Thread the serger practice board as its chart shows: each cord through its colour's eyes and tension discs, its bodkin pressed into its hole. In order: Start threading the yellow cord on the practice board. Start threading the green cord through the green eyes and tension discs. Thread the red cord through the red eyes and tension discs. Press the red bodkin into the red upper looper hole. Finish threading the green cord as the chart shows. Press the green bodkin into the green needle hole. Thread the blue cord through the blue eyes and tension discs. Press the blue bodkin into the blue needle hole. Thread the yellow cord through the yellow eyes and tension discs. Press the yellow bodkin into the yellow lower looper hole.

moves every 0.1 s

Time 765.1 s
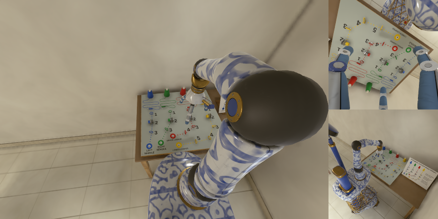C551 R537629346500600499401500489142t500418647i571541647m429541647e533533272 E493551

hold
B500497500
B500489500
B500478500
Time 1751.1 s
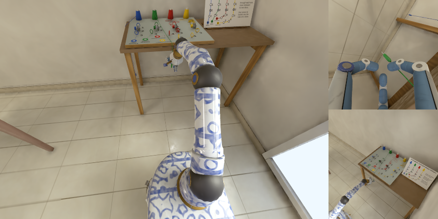C551 R518621448493579561491438578023t500480632i516509632m483509632e535565330 E494551

Ri501501500
hold
hold
hold
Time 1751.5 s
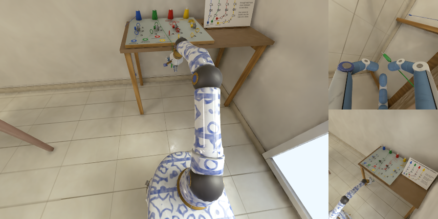C551 R518621448493579561491438578024t500480632i517510633m483510633e535565330 E494551

hold
R505504502
R510508504
R513509505
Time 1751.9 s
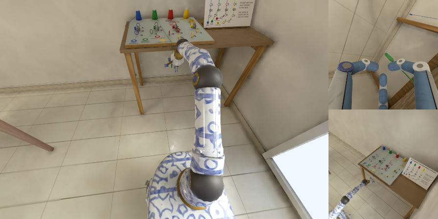C551 R521623449493579561491439578024t500480632i517510633m483510633e536566330 E494551

R513509504
R513510504
R513509505
R512509505
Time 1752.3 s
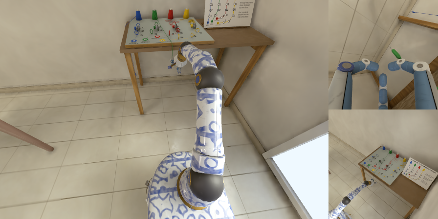C551 R526627451493579561491438578024t500480632i517510633m483510633e539569332 E494551

R511509504
R507505502
hold
hold
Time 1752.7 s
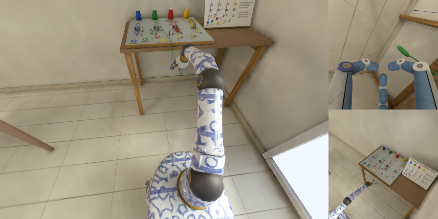C551 R529630452493579561491438578024t500480632i517510633m483510633e541571333 E494551

hold
hold
hold
hold
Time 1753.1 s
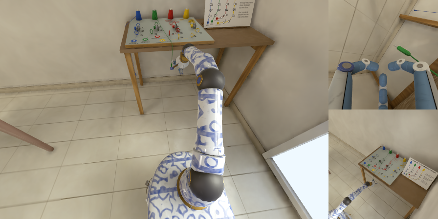C551 R529630452493579561491438578024t500480632i517510633m483510633e541570333 E494551

hold
hold
hold
hold
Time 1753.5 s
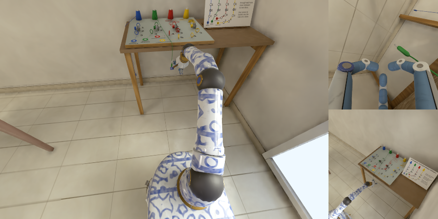C551 R529630452493579561491438578024t500480632i517510633m483510633e541570333 E494551

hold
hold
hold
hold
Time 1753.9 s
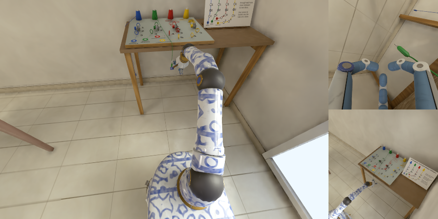C551 R529630452493579561491438578024t500480632i517510633m483510633e541570333 E494551

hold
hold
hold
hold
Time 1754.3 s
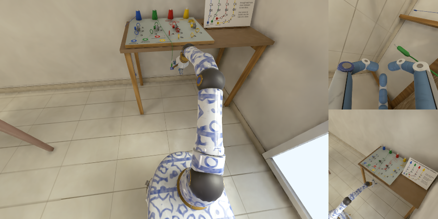C551 R529630452493579561491438578024t500480632i517510633m483510633e541570333 E494551

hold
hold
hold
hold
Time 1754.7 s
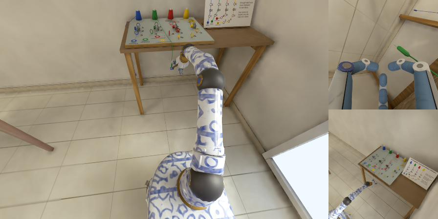C551 R529630452493579561491438578024t500480632i517510633m483510633e541570333 E494551

R496500498
R492501496
R489502497
R488502499
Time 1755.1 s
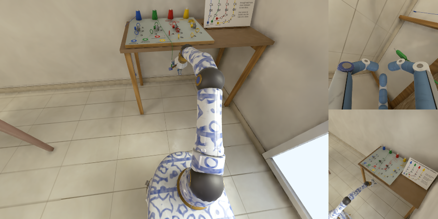C551 R526630451493579561491438578024t500480632i517510633m483510633e539569333 E494551

R488502500
R488502501
R488502503
R488502504
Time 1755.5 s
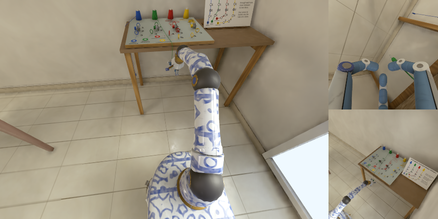C551 R521631451493579561491438578024t500480632i517510633m483510633e536570333 E494551

R488502506
R490502507
R492501508
R495501508
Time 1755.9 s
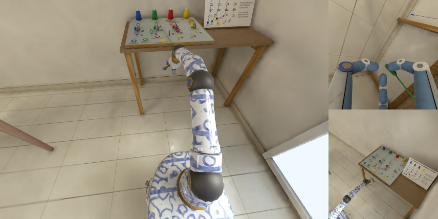C551 R517632454493579561491439578024t500480632i517510633m483510633e533575336 E494551

R497500507
R498500505
hold
hold
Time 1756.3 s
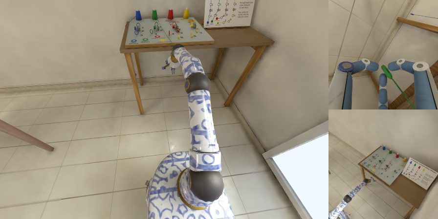C551 R516632457493579561491439578024t500480632i517510633m483510633e532578338 E494551

hold
hold
hold
hold
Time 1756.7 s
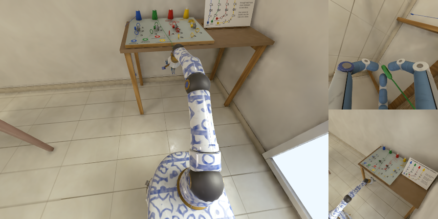C551 R516632457493579561491438578024t500480632i517510633m483510633e532578338 E494551

hold
hold
hold
hold
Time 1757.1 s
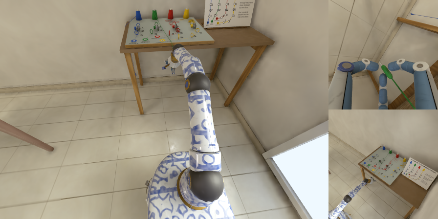C551 R516632457493579561491438578024t500480632i517510633m483510633e532578338 E494551

hold
hold
hold
hold
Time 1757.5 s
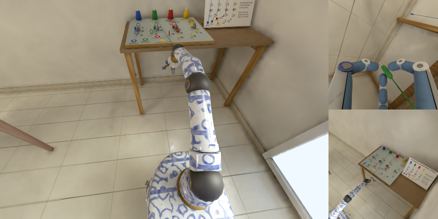C551 R516632457493579561491438578024t500480632i517510633m483510633e532578338 E494551

hold
hold
hold
Rt500502501i498499500m503499500
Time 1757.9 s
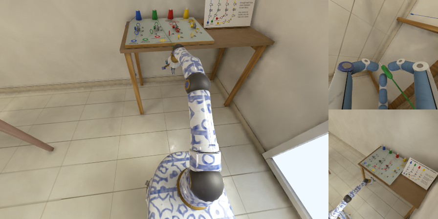C551 R516632457493579561491438578024t500480632i517510633m483510633e532578338 E494551

Rt500505501i496497500m504498500
Rm505498500
Rt500505500i496497500m504497500
Rt500500499i499500500m501499500
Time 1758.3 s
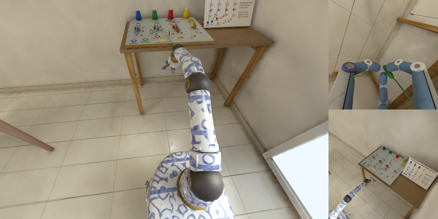C551 R516632457493579561491438578014t500485633i514508633m487508633e532578338 E494551

Rt500501498i497499498m502498498
Rt500502500i498499500m502499500
Rt500501500i498499499m502499499
Rt500501500m502499499
